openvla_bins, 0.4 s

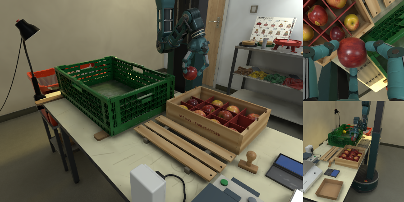R 190 -147 935, -22 90 39, -89 -34 29, 61, tips 0 -40 152, 30 17 152, -36 21 152. Base. Camera 532, 0 -89 -45

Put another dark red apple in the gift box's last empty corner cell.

187 136 178 154 148 97 79 128 128 128 128 128 128 128 128 128 128 128 128
